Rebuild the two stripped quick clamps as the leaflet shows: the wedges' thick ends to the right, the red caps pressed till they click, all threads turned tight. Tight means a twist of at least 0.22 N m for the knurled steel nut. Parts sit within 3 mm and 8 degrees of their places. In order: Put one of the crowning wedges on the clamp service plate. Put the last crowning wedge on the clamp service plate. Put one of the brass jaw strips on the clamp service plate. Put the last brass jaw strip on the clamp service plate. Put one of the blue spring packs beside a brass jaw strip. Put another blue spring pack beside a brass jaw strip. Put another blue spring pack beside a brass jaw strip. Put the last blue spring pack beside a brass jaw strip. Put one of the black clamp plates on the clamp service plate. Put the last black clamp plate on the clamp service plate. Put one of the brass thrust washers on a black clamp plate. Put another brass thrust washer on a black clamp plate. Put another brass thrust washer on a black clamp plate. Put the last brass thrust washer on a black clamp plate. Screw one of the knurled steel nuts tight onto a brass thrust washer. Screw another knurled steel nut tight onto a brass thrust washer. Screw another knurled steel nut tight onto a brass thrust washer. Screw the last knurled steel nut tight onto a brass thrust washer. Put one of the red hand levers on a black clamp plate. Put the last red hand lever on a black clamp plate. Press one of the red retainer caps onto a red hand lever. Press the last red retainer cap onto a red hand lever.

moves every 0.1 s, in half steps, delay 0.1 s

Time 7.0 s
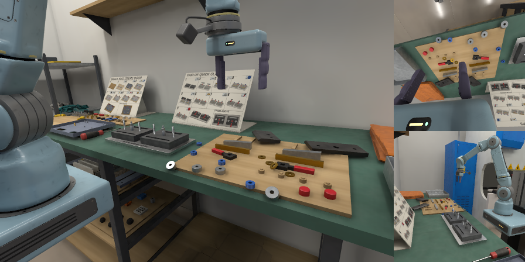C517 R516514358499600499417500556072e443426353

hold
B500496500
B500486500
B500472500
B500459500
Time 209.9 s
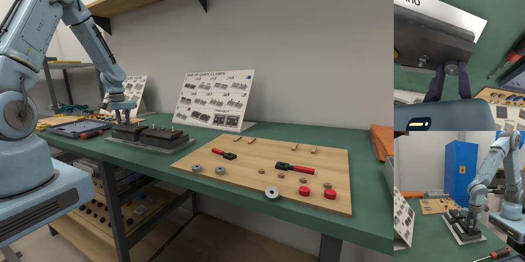C517 R416555473500600501401500511026e399439425

R503500505500552500500
R504500503500540500500
R504500501500526500500
R504500501500520500500
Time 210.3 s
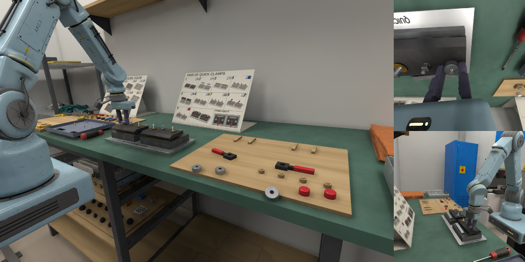C517 R416555474500600500409500542026e395440427

R504500501500520500500
R500500500500496500500
hold
hold
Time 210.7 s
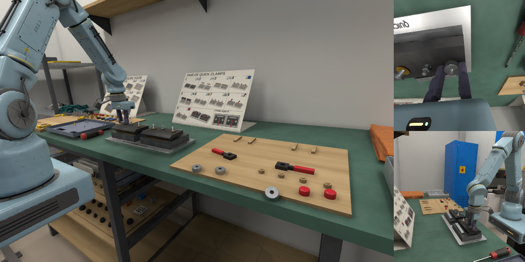C517 R416555474500600500411500546026e394440427

hold
hold
R502500500500514500500
R502500502500524500500
R502500500500520500500
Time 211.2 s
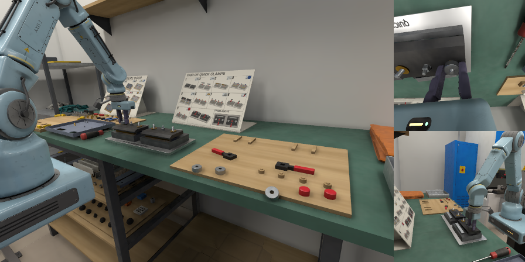C517 R416555474500600500412500548026e394440427

hold
R500500500
hold
R500500500500502500510
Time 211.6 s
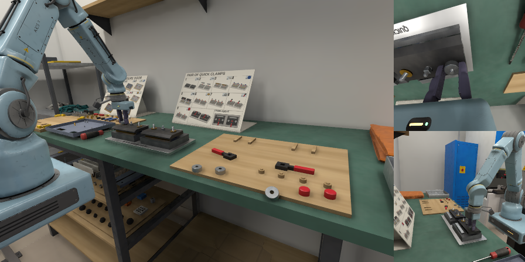C517 R416555474500600500416500555026e394440427

R500500500500502500509
hold
hold
hold
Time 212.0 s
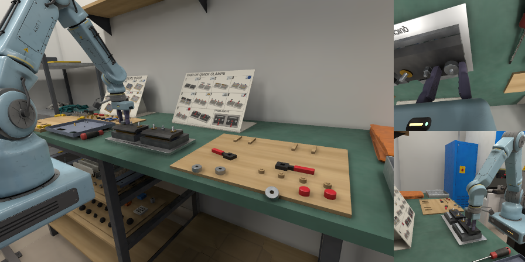C517 R416555475500600500417500556035e393440427

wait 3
R500484500
R500468498
R515456482500496500500
R533456461500492500500
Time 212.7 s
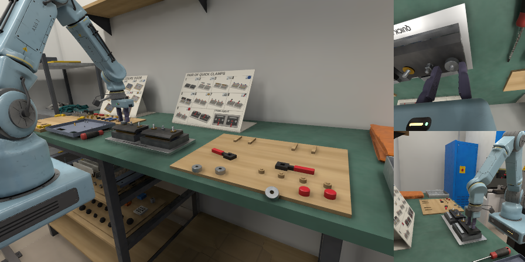C517 R416551474500600500417500556035e393439425

R551470440500488500500
R562490425500486500500
R569500419500484500500
R569500417500484500500
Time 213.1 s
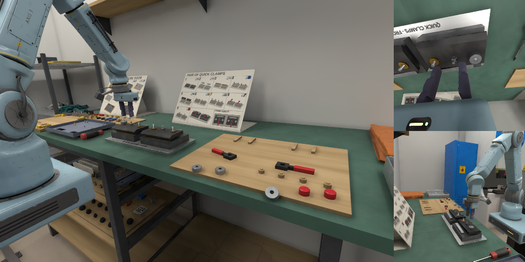C517 R426545463500600500413500549035e399433415

R567500418498484500500
R569500419498484500500
R569500417500484500500
R567500418500484500500
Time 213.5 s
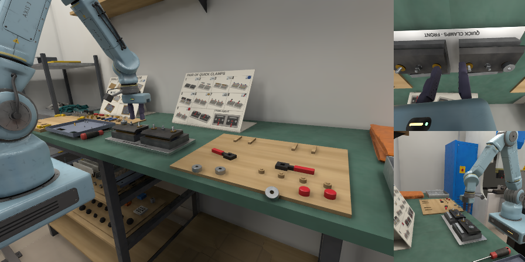C517 R441545445500600500407500538035e408430406

R569500419498482498500
R569500419498482498500
R569500419500484500500
R569500417500484500500
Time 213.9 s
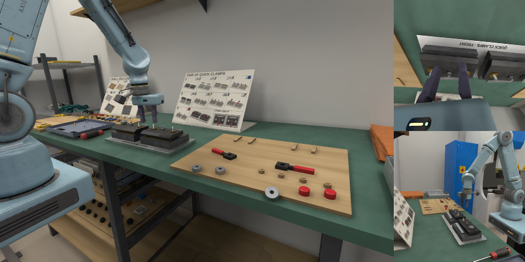C517 R455545427500600500403500525035e416428398

R569500419500484500500
R569500419498484498500
R569500419498484498500
R567500416500484500500
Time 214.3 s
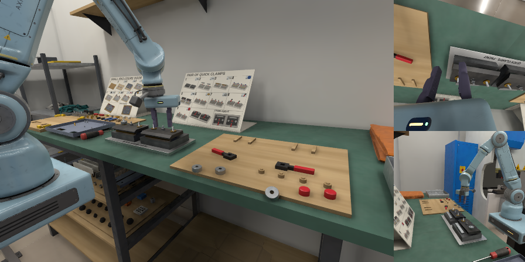C517 R470545409500600500401500513035e425429390

R567500416500484500500e540510470
R567502418498484500500
R566512422498482500500
R564528426500482500500
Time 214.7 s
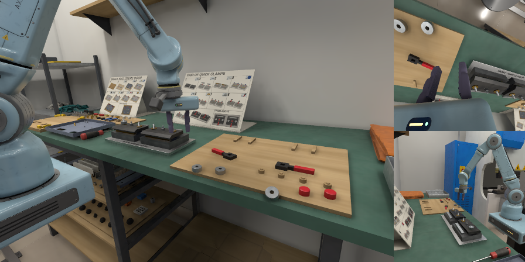C517 R485545391500600500400500501035e433431383

R546554447
R523574472500496498500
R510568488
R503548496
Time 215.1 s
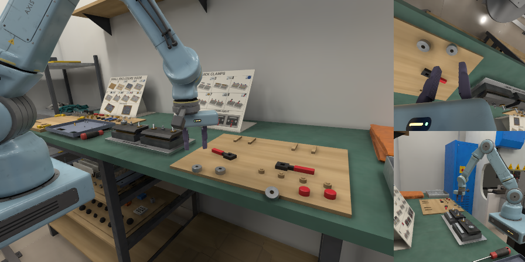C517 R495556379499600500400500492035e447438378

R498524500
hold
R500500502
hold
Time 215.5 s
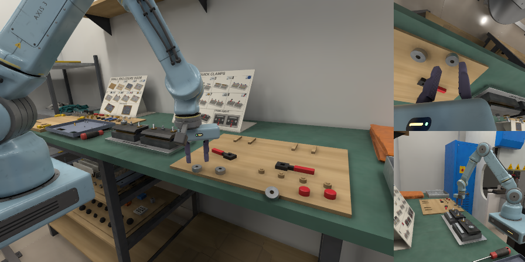C517 R495563379500600500400500492035e452442378

hold
hold
R500512498498502500500
R498524498
R498528500
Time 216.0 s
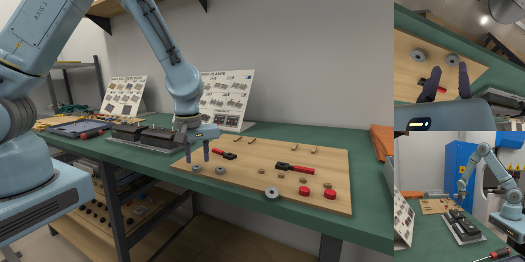C517 R495563379500600500400500493035e453442379

R500524498
R502516500
hold
hold
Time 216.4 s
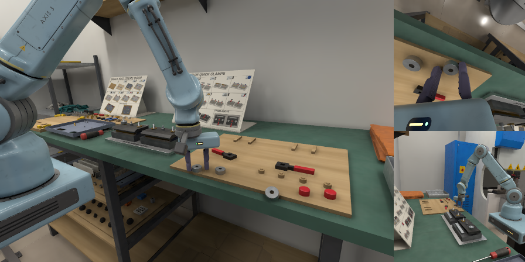C517 R495569379500600499400500493035e456445379

R500500500500500500487
hold
hold
hold
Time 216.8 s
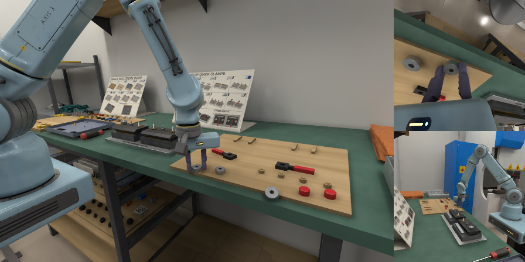C517 R495569379500600499400500493027e456445379

hold
R500500500500500500493
R500500500500500500504
hold
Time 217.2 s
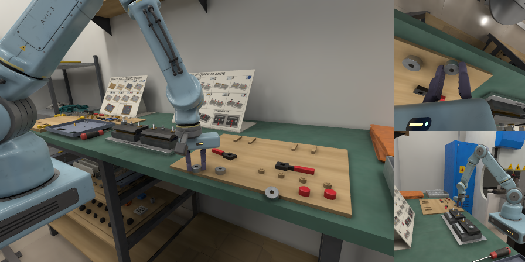C517 R495569379500600499400500493027e456445379

hold
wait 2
R500480500
R500458500
R497428504
